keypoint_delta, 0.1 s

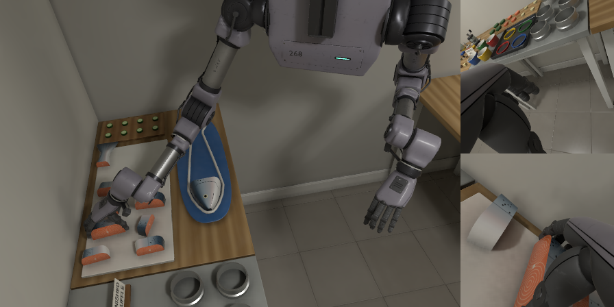R -479 995 729, 0 100 0, -98 0 -18, 96, tips 15 -3 125, 27 116 117, 5 115 119, -17 112 119, -41 107 99. L 369 878 665, 0 100 0, 73 0 68, 96, tips 15 12 123, 26 -105 124, 5 -106 125, -16 -106 122, -40 -102 103. Base. Camera 1027, -5 68 73, 100 8 0

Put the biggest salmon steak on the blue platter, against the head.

R499471500492501499507501501t501512502i499492503m500494501r500500500l500500500 L500500500 B500500500
